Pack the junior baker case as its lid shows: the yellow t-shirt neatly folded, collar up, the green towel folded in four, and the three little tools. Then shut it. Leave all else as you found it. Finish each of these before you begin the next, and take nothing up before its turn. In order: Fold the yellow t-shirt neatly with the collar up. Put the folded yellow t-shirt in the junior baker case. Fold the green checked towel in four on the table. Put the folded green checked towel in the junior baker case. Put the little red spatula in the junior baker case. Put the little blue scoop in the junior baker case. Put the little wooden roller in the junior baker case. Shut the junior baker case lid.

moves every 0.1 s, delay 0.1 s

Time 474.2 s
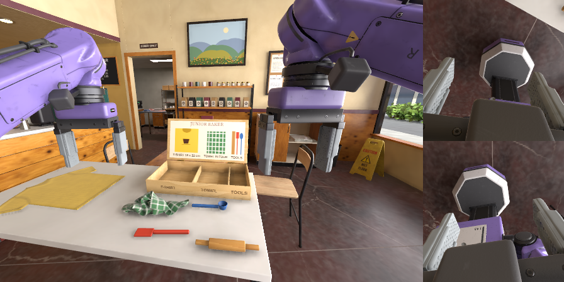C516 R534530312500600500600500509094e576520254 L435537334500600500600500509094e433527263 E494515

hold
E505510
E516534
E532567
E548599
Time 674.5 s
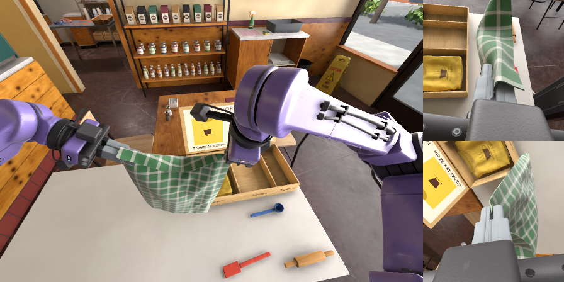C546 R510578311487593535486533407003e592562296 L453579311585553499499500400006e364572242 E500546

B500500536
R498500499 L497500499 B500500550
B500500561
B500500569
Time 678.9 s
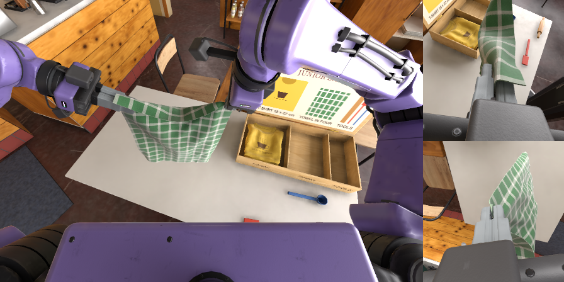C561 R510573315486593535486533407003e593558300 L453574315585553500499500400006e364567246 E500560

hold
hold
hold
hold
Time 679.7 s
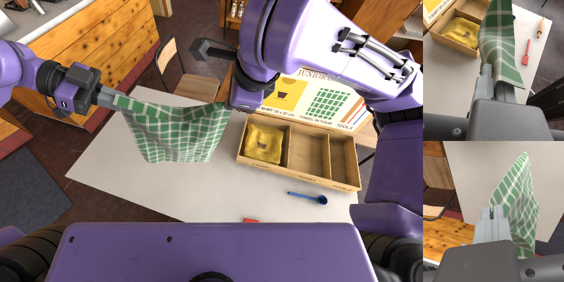C561 R510573315486593535486533407003e593558300 L453574315585553500499500400006e364567246 E500560

hold
hold
hold
hold
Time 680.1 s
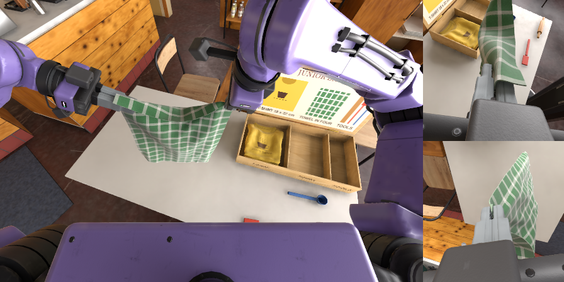C561 R510573315486593535486533407003e593558300 L453574315585553500499500400006e364567246 E500560

hold
hold
hold
hold
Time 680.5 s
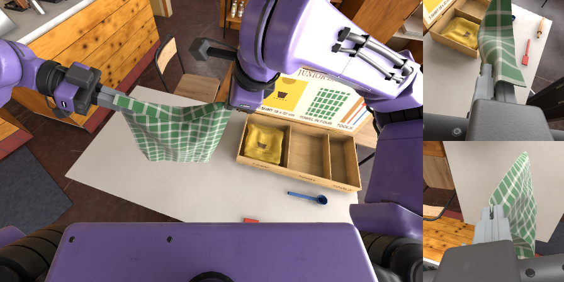C561 R510573315486593535486533407003e593558300 L453574315585553500499500400006e364567246 E500560

hold
hold
hold
hold
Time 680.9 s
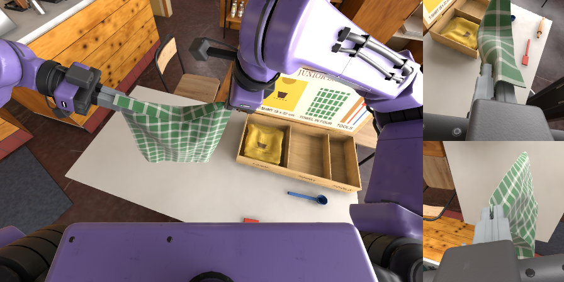C561 R510573315486593535486533407003e593558300 L453574315585553500499500400006e364567246 E500560

hold
hold
hold
hold
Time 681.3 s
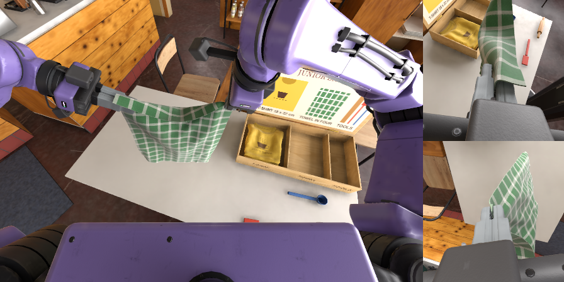C561 R510573315486593535486533407003e593558300 L453574315585553500499500400006e364567246 E500560

hold
hold
hold
hold
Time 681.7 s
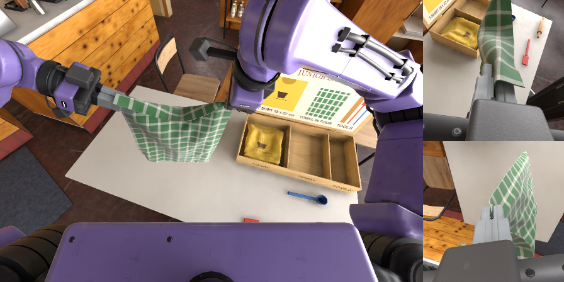C561 R510573315486593535486533407003e593558300 L453574315585553500499500400006e364567246 E500560

hold
hold
hold
hold
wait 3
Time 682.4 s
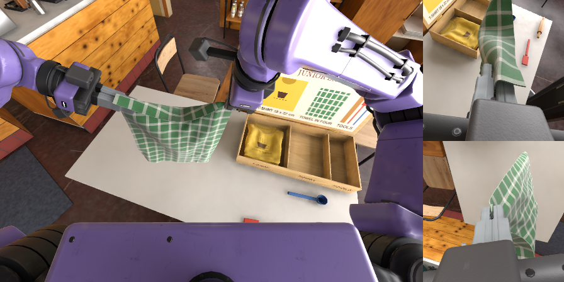C561 R510573315486593535486533407003e593558300 L453574315585553500499500400006e364567246 E500560

hold
hold
hold
hold
hold
